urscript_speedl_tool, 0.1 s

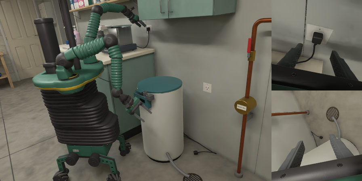R 2 642 1152, 64 76 8, -72 64 -27, 62. L 53 118 2049, 62 64 45, 59 0 -81, 69. Base. Camera 1260, -4 36 93, 99 11 0

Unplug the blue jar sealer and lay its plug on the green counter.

speedl(in_tool([0.000, 0.000, 0.000, 0.00, 0.00, 0.00]), a=5) # right
rq_move(109) # right
speedl(in_tool([0.033, -0.006, 0.126, 0.00, -0.03, 0.00]), a=5) # left
rq_move(130) # left
set_base([0.000, 0.000, 0.00])
